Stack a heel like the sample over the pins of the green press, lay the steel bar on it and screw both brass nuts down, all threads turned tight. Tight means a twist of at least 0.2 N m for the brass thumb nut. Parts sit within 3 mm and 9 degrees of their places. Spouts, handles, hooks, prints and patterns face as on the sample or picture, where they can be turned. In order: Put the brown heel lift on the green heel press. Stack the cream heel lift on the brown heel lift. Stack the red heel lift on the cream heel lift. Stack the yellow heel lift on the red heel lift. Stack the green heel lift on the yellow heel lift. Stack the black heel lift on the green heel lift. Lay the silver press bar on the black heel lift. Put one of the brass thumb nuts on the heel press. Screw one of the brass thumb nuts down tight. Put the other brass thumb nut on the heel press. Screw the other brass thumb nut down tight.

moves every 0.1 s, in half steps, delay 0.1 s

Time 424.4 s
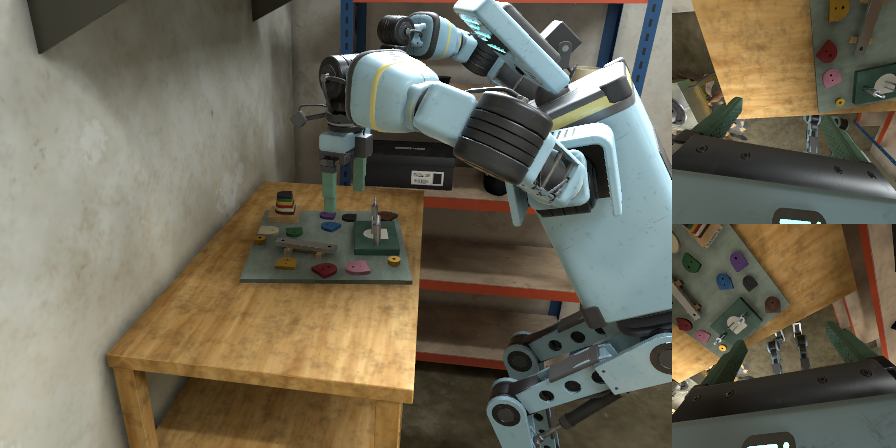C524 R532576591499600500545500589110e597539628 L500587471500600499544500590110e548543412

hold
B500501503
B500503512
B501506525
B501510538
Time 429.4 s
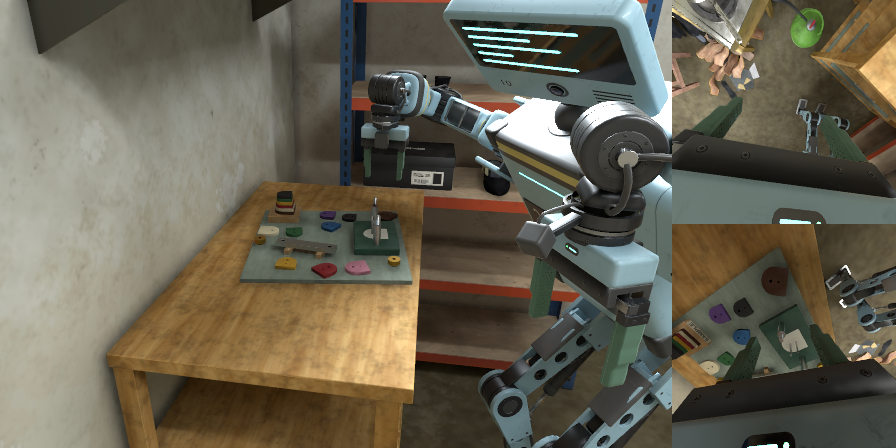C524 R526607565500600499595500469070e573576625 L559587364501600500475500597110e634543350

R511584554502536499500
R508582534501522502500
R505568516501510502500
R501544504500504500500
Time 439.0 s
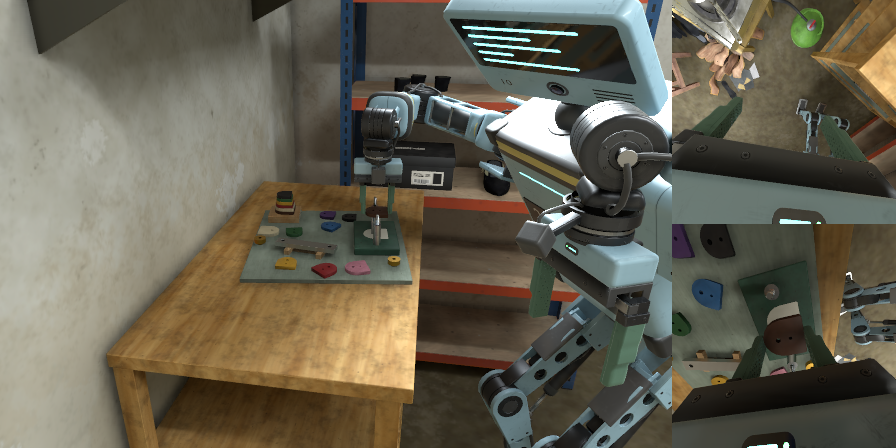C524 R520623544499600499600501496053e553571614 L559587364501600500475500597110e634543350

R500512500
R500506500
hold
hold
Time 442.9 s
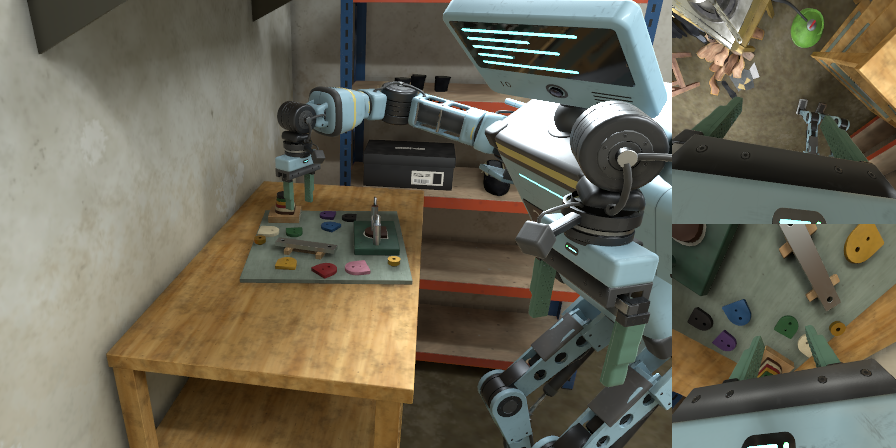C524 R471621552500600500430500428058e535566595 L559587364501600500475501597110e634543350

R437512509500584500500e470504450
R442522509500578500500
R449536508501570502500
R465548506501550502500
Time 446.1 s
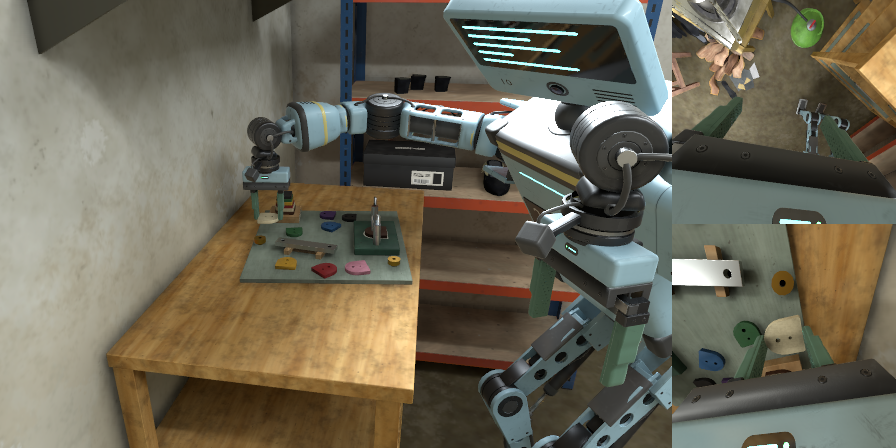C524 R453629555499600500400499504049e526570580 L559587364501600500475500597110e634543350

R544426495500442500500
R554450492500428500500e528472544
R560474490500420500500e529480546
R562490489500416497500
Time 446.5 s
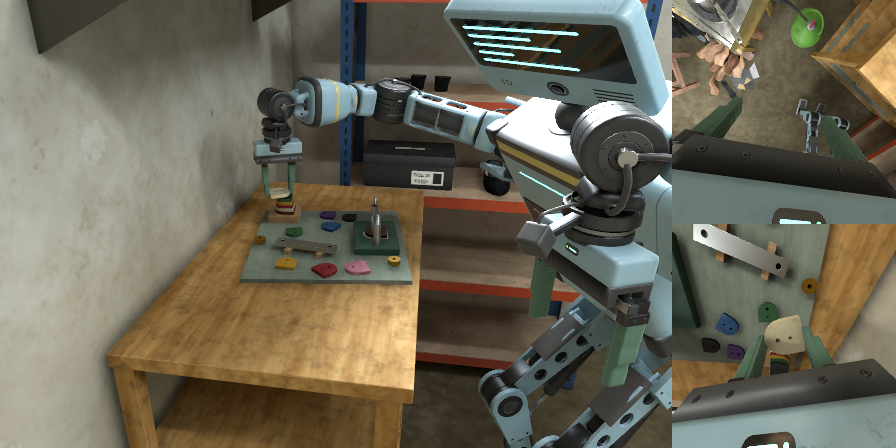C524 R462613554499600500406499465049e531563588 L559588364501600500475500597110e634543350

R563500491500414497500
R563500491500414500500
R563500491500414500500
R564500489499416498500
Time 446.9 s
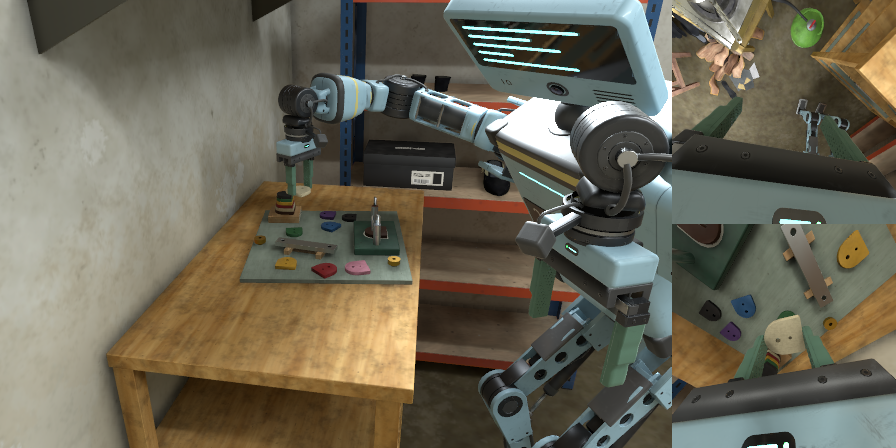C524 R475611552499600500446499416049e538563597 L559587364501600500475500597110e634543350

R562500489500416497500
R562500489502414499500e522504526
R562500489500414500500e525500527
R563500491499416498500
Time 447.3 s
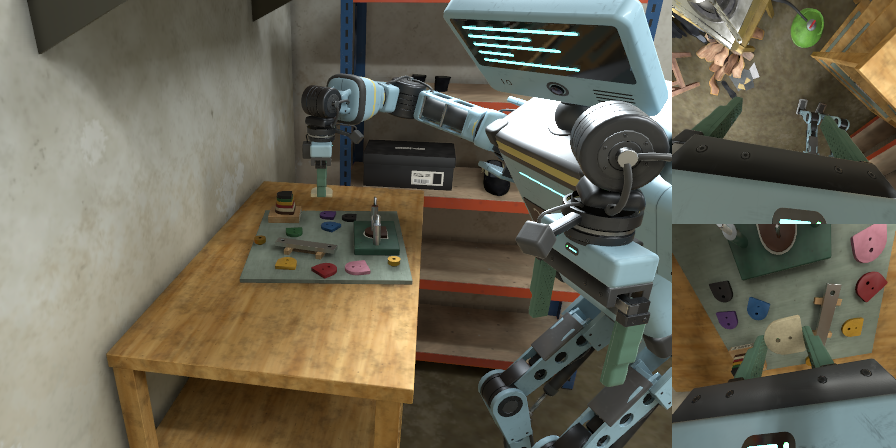C524 R488611549499600500506500400049e543564604 L559587364501600500475500597110e634543350

R563500491499416498500
R564500489499414498500
R563500491502414499500
R563502491502416499500e518504517
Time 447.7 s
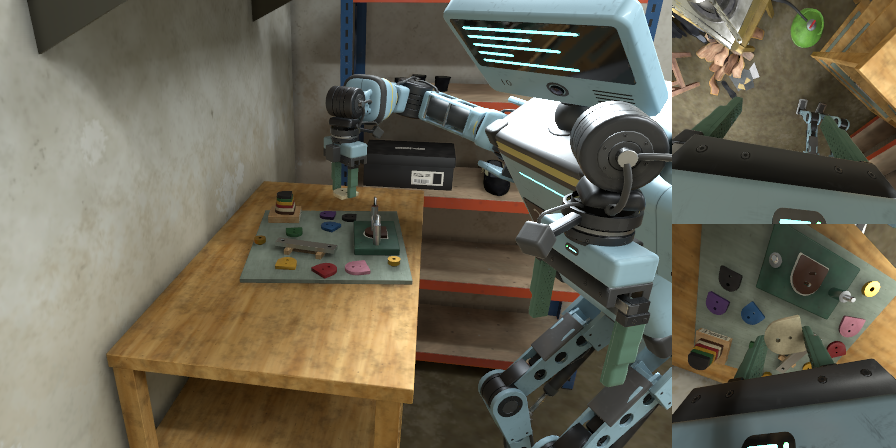C524 R502611547499600499565500424049e548566609 L559587364501600500475500597110e634543350

R562504489500416500500e520498517
R557506490499420498500e516506515
R547512493499436498500e512512513
R534518495500454500500e509508508
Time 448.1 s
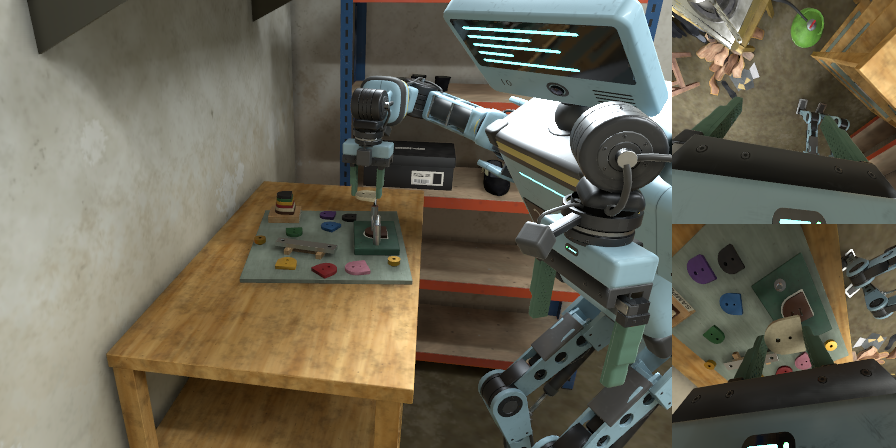C524 R514612545499600500595501469049e551567612 L559588364501600500475500597110e634543350

R518520497500474500500
R507516500
hold
hold
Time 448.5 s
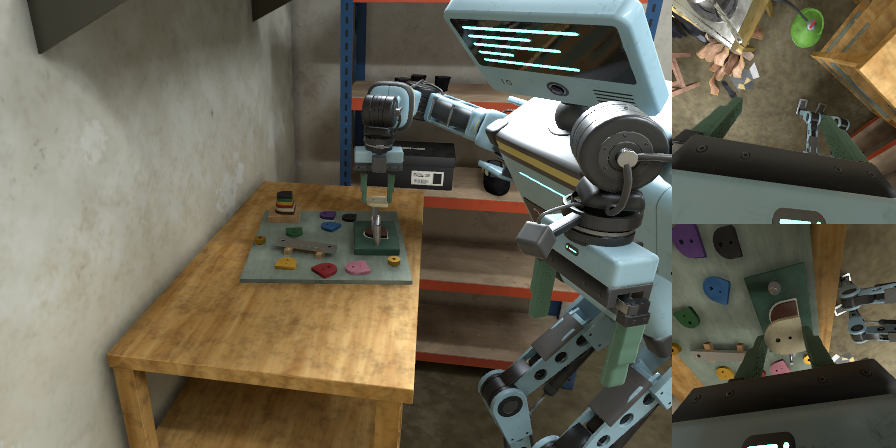C524 R520616544499600499600501498049e553569614 L559588364501600500475500597110e634543350

hold
hold
hold
R500516500
R500530500
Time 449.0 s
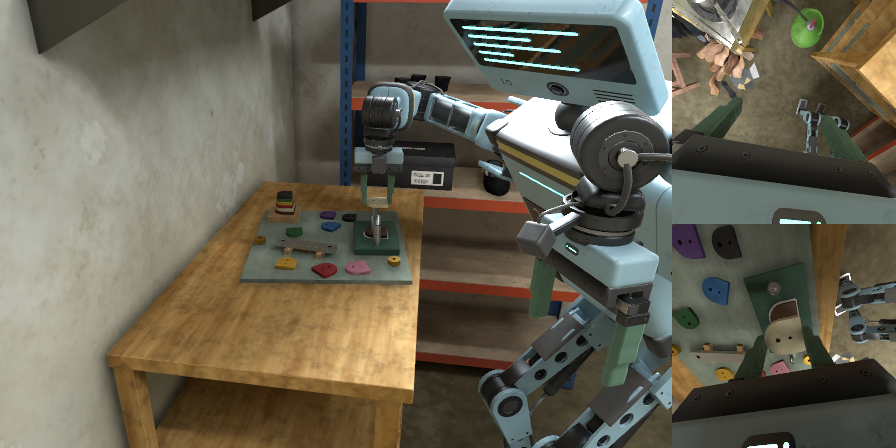C524 R520616544499600499600501497049e553569614 L559587364501600500475500597110e634543350

R501536502502500499500
R500532500
R502526499
R500518500
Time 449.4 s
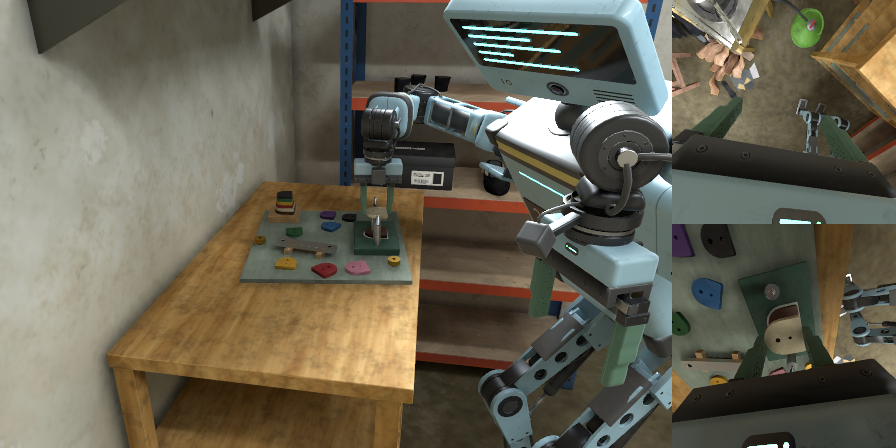C524 R520623544500600500600500497049e552571614 L559587364501600500475500597110e634543350

R500510500
hold
hold
hold
R500510500
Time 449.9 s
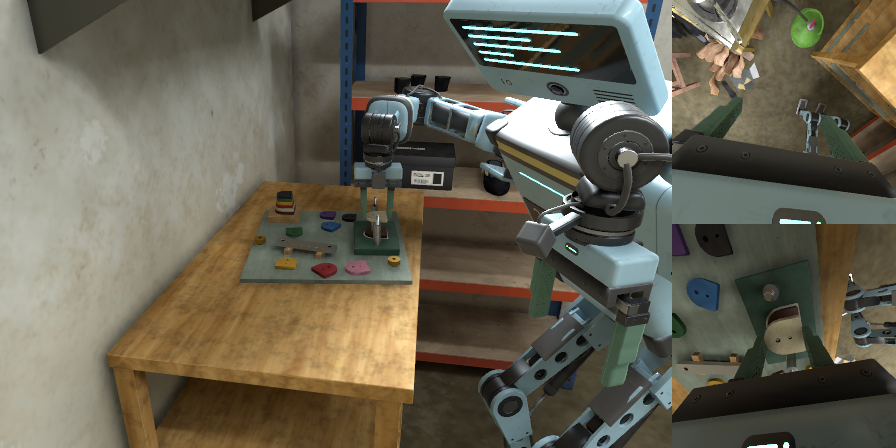C524 R520626544500600500600500497049e552572614 L559587364501600500475500597110e634543350

R500522500
R500532500
R500534500
R500530500
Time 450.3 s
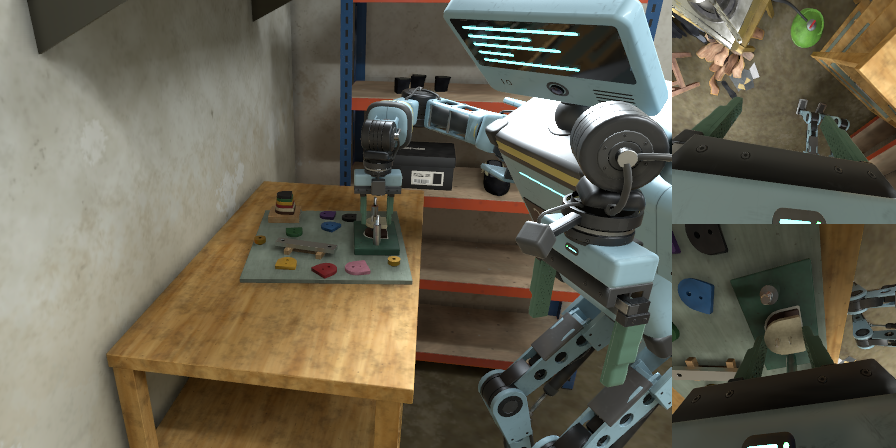C524 R520630544500600500600500497049e552573614 L559587364501600500475500597110e634543350

R500520500
R500510500
R500502500500500500514
hold
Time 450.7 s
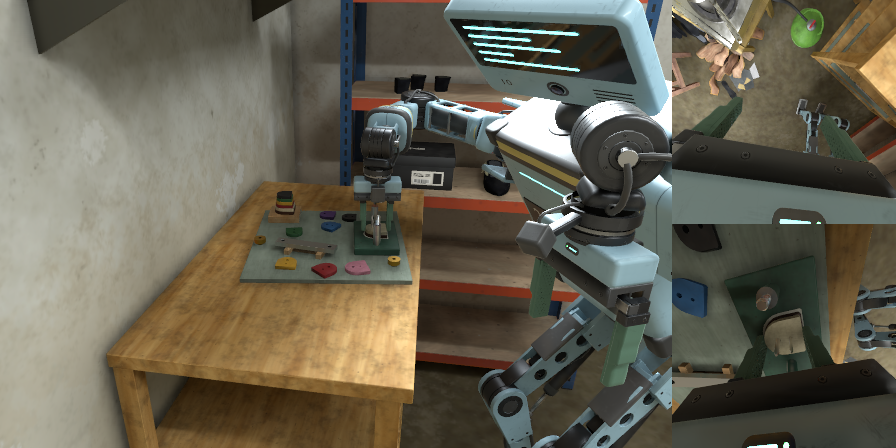C524 R520634544499600500600501497050e552575614 L559587364501600500475500597110e634543350

hold
hold
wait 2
R500484500
R499464498500502500500
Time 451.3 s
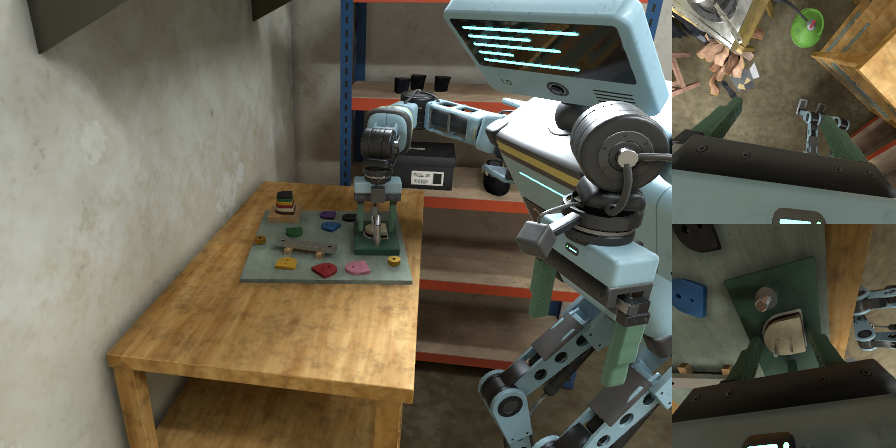C524 R520634544500600500600500497063e552575614 L559587364501600500475500597110e634543350

R495438494500512500500e496474495 Le500502500
R489422486500526500500e489466488
R479426471500550500500e474462472
R468446457500572500500
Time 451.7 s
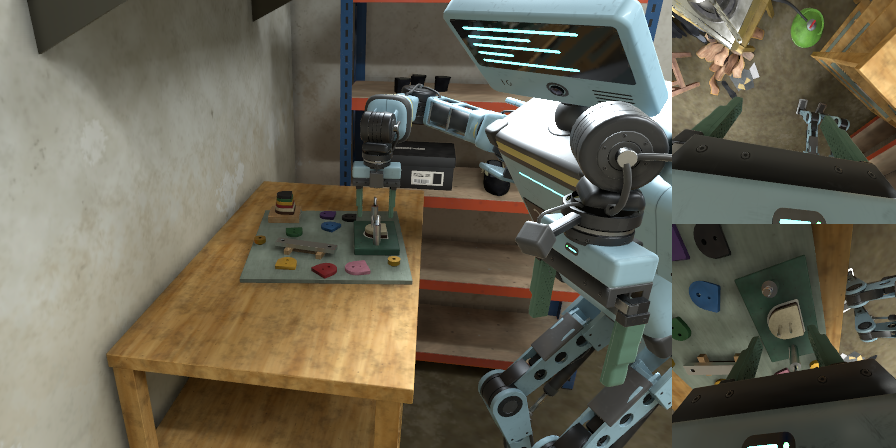C524 R519622543500600500599500487063e551570613 L559587364501600500475500597110e634543350

R463470450500584500500
R461486447500590500500
R459498448500592500500e460480450
R461500447500594500500e463476447
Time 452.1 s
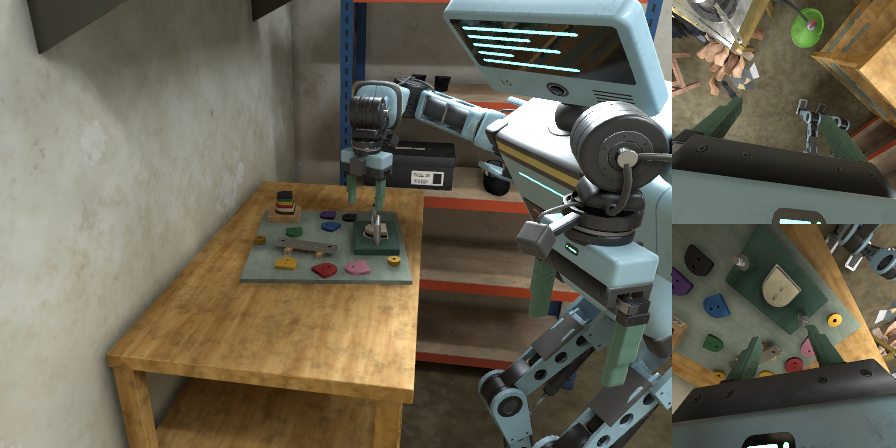C524 R511614533500600500576500434063e542564603 L559587364501600500475501597110e634543350

R461500447498594501500
R461500447498592501500
R460502450500592500500
R459502448500592500500
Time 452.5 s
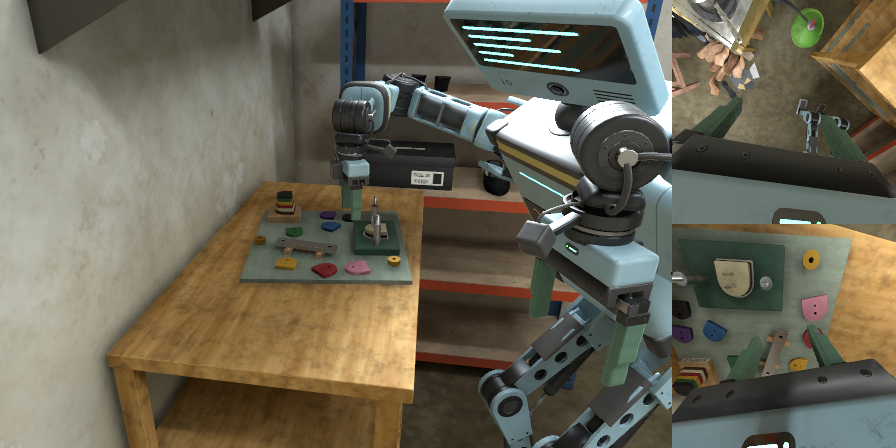C524 R504614523500600499525499403063e534560592 L559587364501600500475501597110e634543350

R461508447500592500500e474486442
R462518449501590502500e477488442
R465540453501582502500e479506451
R473564463498568501500e478522457
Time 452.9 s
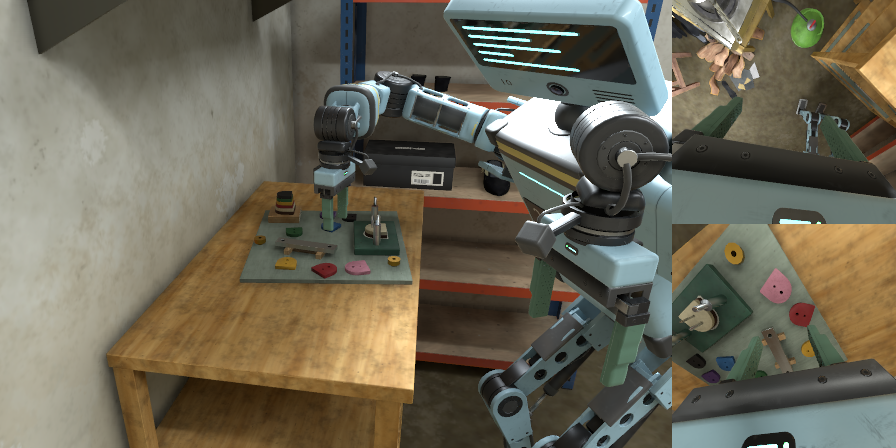C524 R494616510500600500451500413063e528558579 L559587364501600500475501597110e634543350

R482574476498544501500
R492568489500522500500
R498548497500508500500
R499526498
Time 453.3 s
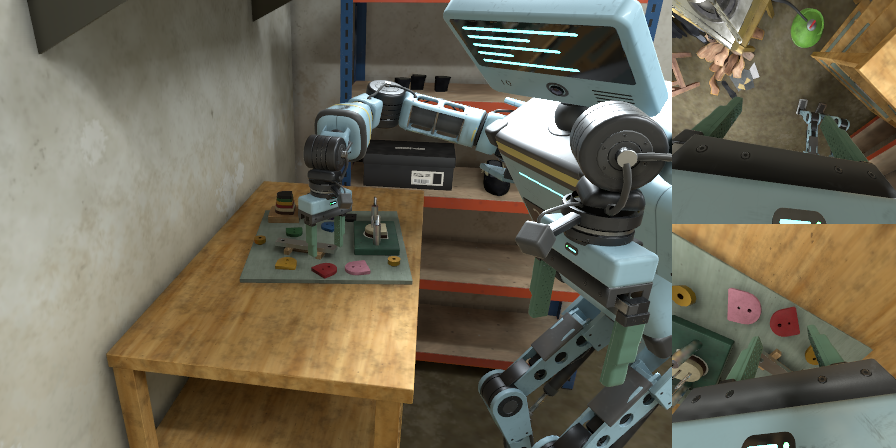C524 R490630505500600500424500436063e525564572 L559587364501600500475501597110e634543350

R500510500
hold
R500500500
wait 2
R502514499
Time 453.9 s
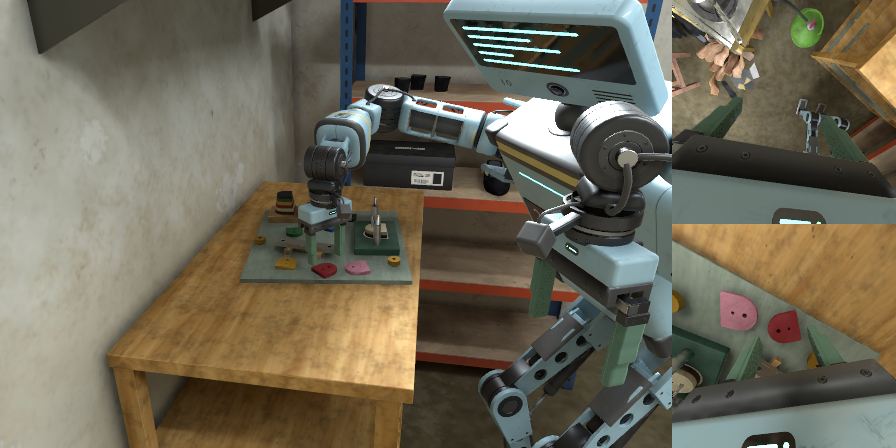C524 R489634505500600499423499436063e524565572 L559587364501600500475500597110e634543350

R502528499
R501534502
R501530502
R500518500
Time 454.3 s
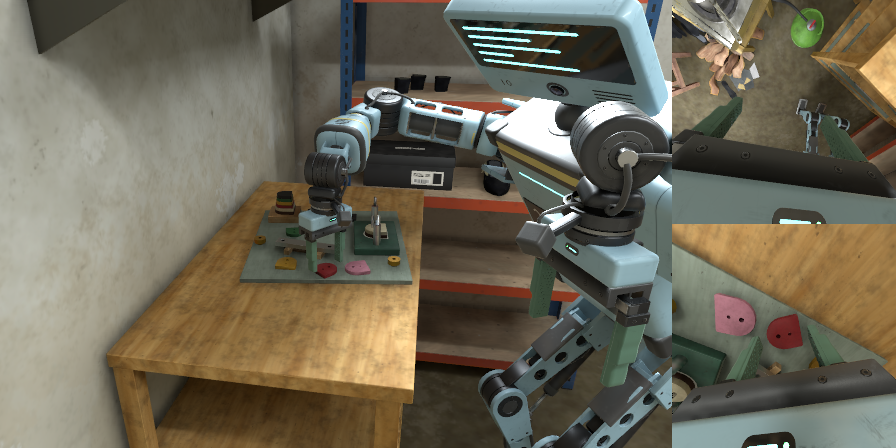C524 R490639505500600499423499436063e524568572 L559587364501600500475500597110e634543350

hold
hold
R500500500500498500476
hold
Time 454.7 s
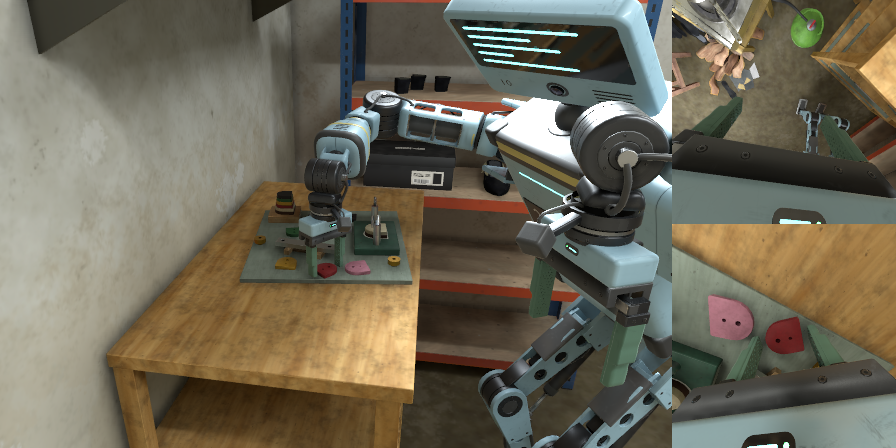C524 R490641504500600499423499436063e523569572 L559587364501600500475500597110e634543350

hold
hold
hold
hold
R500486500
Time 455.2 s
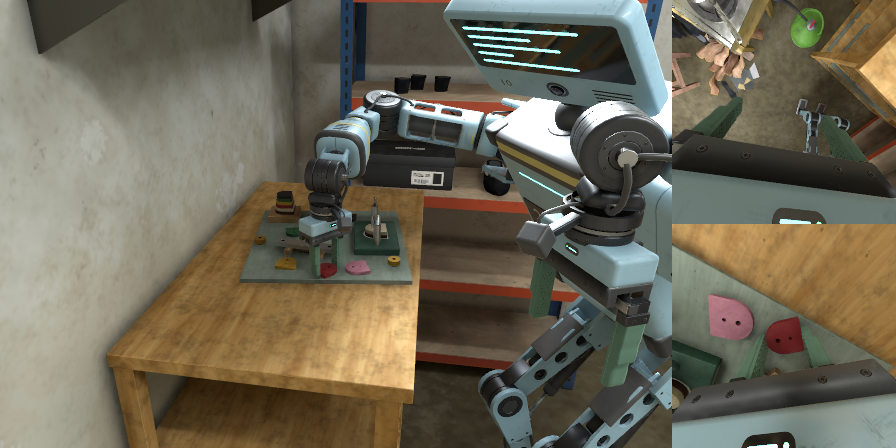C524 R490641504500600499424499435047e523569572 L559587364501600500475500597110e634543350

R501466502500500500504
R502434503500496500500
R505408506500490500500e512454509
R511398514500472500500e517452520
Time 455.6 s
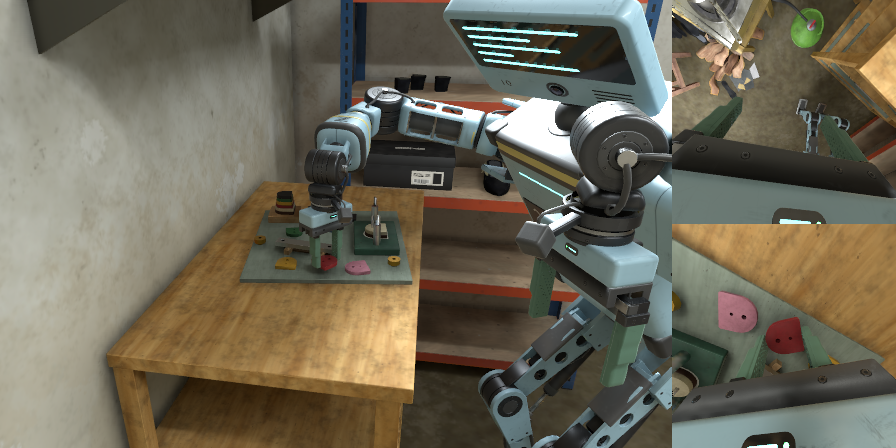C524 R490634505499600499424499435047e524566573 L559587364501600500475500597110e634543350

R519404526500454500500e520462530
R527428540500434500500e523474541
R533456548502420499500
R537480550502414499500
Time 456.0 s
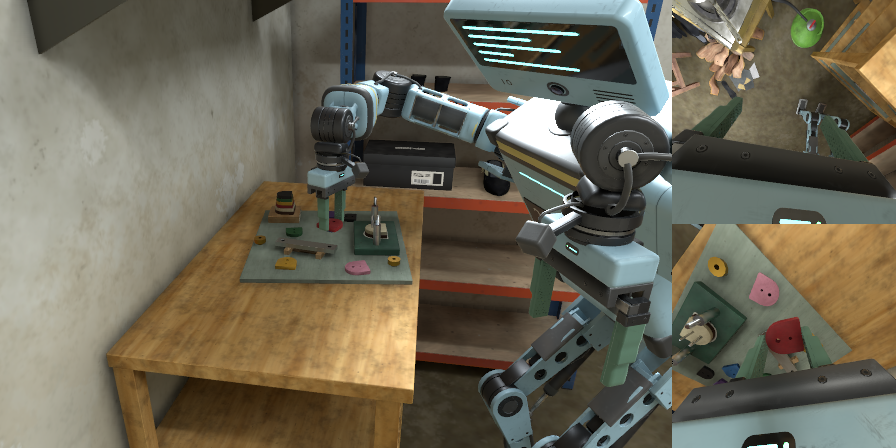C524 R494614510499600499449499414047e529557579 L559587364501600500475500597110e634543350

R538494551500410500500
R538500551500408500500
R538502551500410500500e532512556
R538500551500410500500
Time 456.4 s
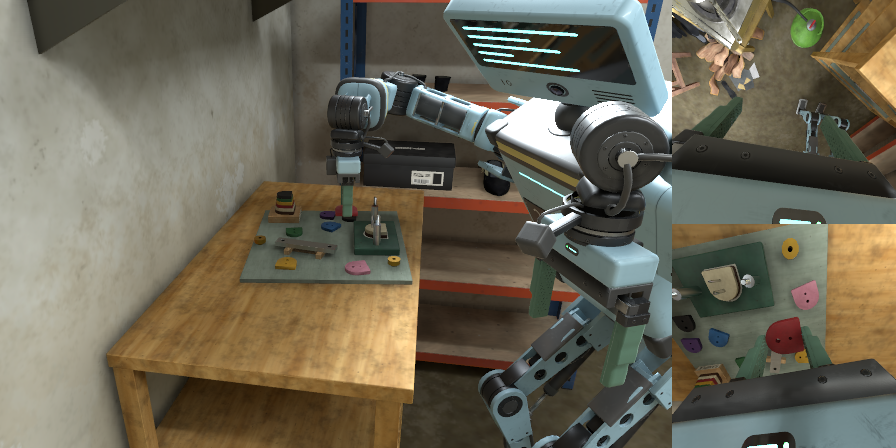C524 R501611520499600499504499400047e534560591 L559588364501600500475500597110e634543350

R538500551502408499500
R538500551502408499500
R538500551500410500500
R538502551500410500500e543514548
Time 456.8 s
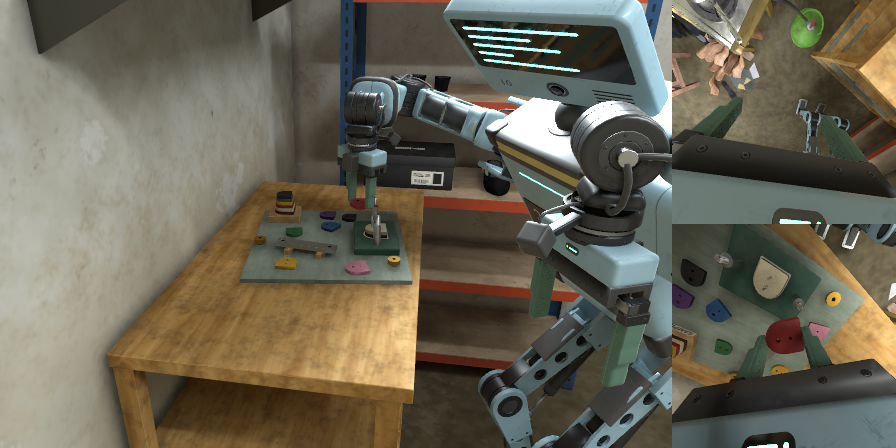C524 R511612532499600499572500431047e542563602 L559587364501600500475500597110e634543350

R537506550500414500500
R530512540502428499500
R521518529502446499500
R512520516500470500500
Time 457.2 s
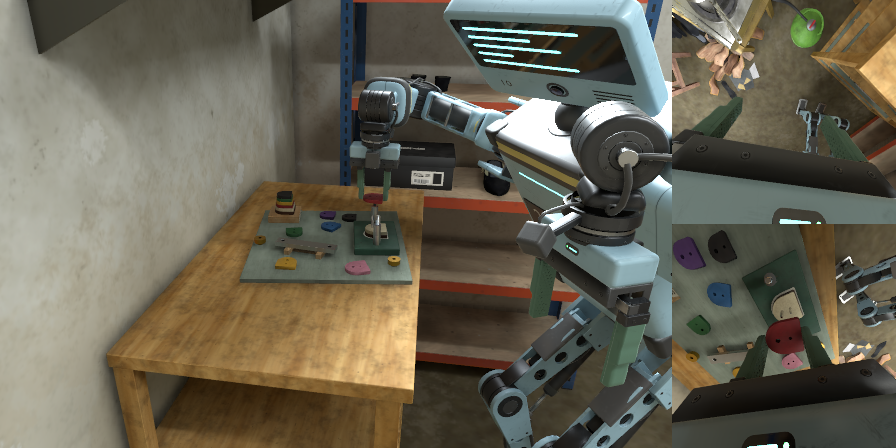C524 R518613542499600499599501485047e551567612 L559587364501600500475500597110e634543350

R505518506500490500500
hold
hold
hold
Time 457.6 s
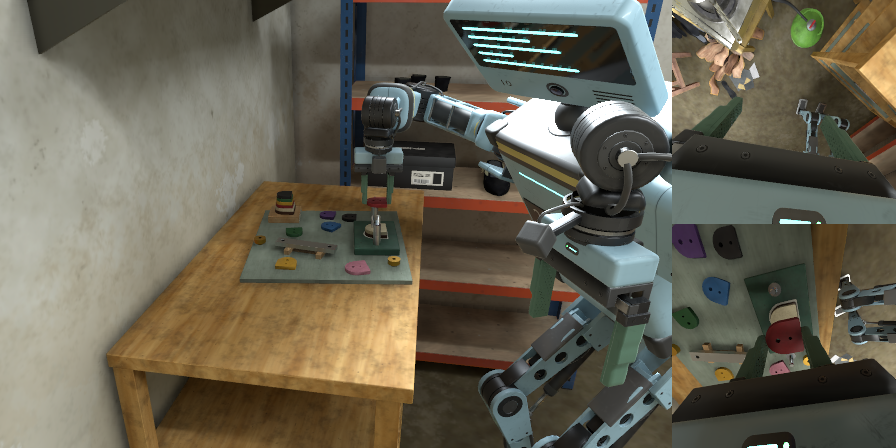C524 R520616544499600500600501498047e553569614 L559587364501600500475500597110e634543350

hold
hold
R500514500
R500530500
R502536499
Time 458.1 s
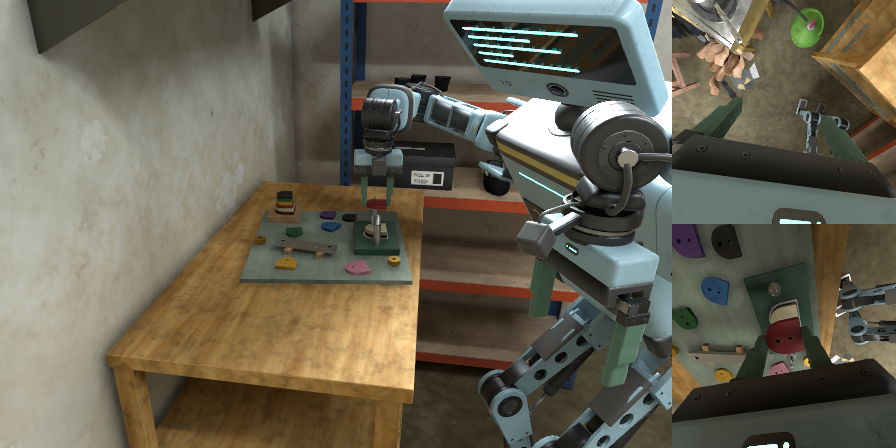C524 R520618544499600500600501498047e553570614 L559587364501600500475500597110e634543350

R500534500
R500526500
R501518502
R502510499
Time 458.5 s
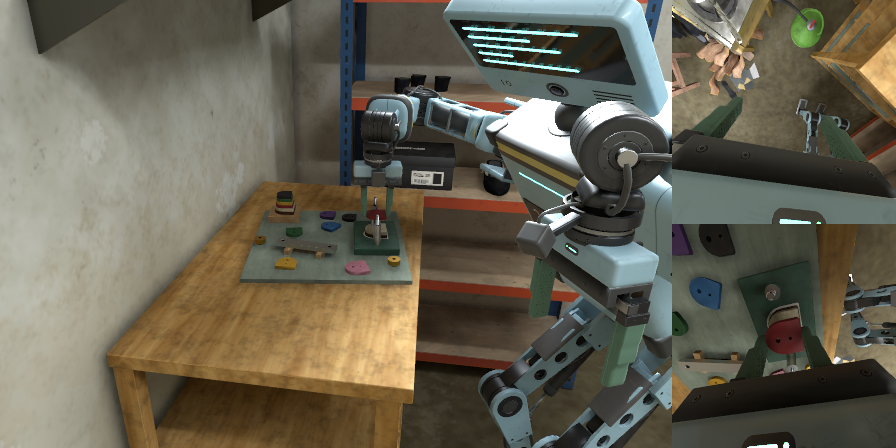C524 R520625544499600500600501498047e553572614 L559587364501600500475500597110e634543350

hold
R500500500
hold
R500502500
R500514500
R500526500
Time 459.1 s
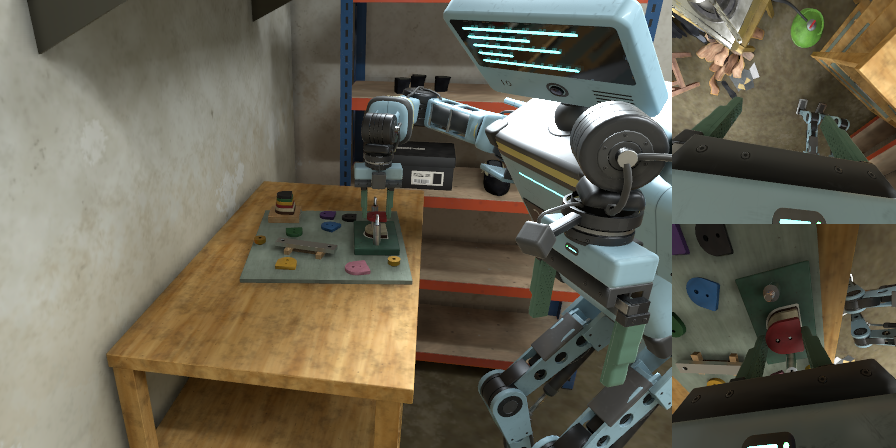C524 R520626544499600500600501498047e553573614 L559587364501600500475500597110e634543350

R500530500e500504500
R500526500
R500516500
R500506500500500500512
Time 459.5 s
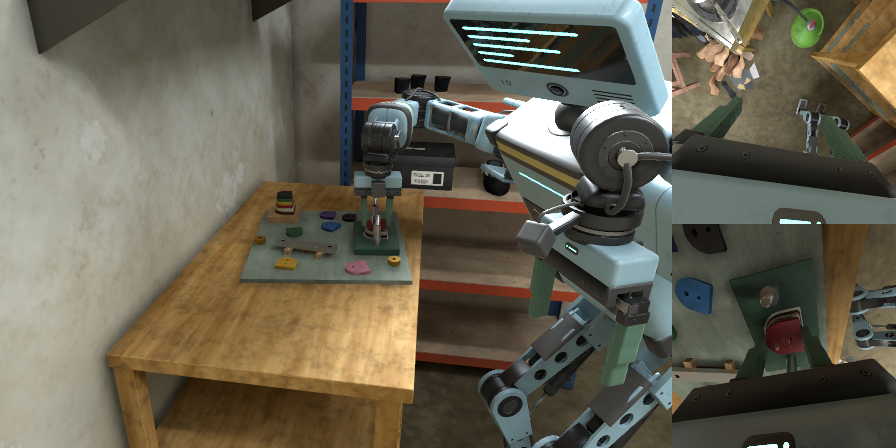C524 R520631544499600500600501498047e552574614 L559587364501600500475501597110e634543350

hold
hold
hold
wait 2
R500486500
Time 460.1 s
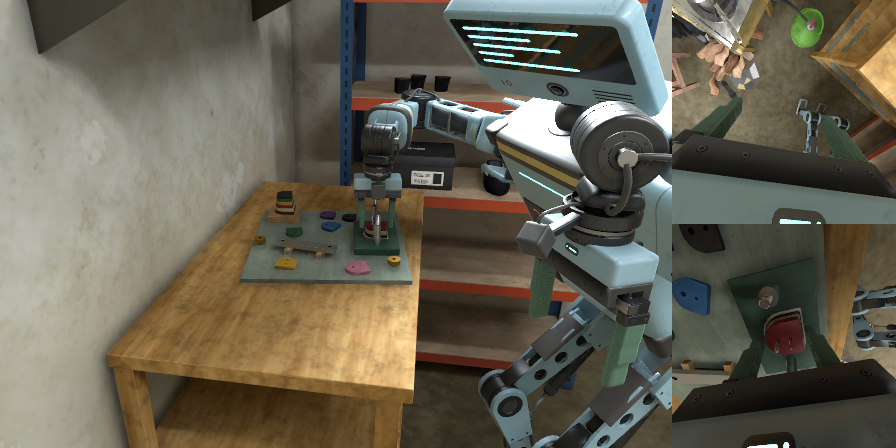C524 R520632544499600500600501498059e552574614 L559587364501600500475500597110e634543350

R500470500
R496456498
R490452493
R466462478
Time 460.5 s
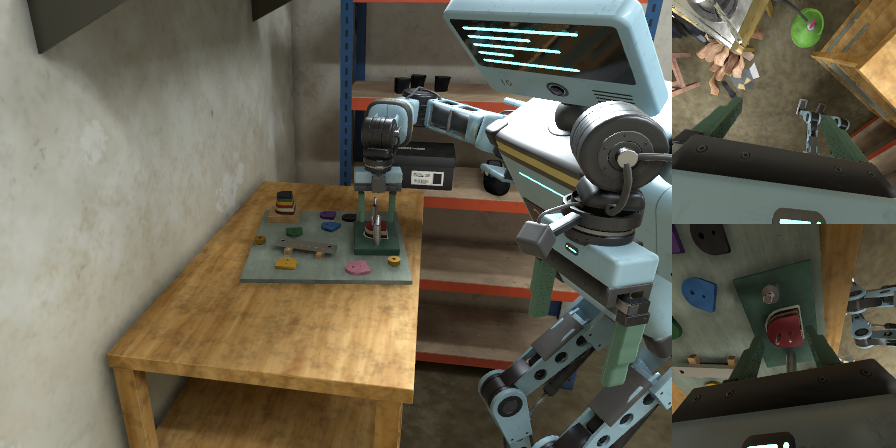C524 R520627544499600500600501498059e552573614 L559587364501600500475500597110e634543350

R440476463500502500500e454474455
R417490449500504500500
R404496442500504500500
R401502437500504500500
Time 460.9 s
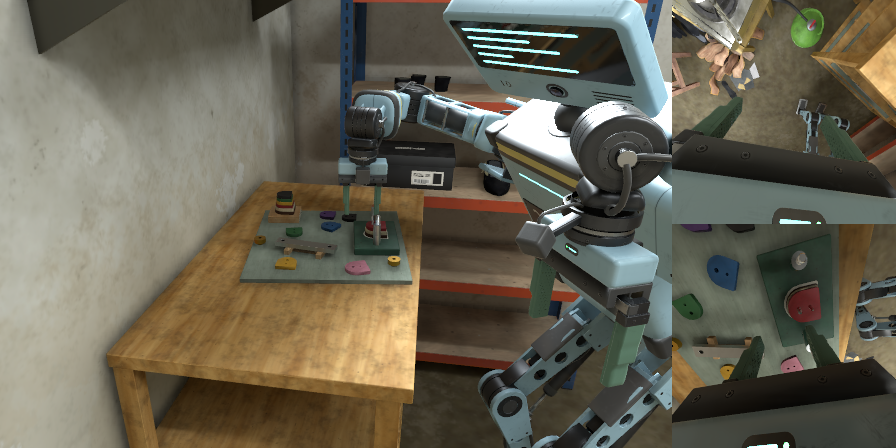C524 R508621537499600500600501496059e544568605 L559588364501600500475501597110e634543350

R399502435500504500500
R397504435498504501500e446494411
R398510436500504503500e451496404
R404524442501504502500
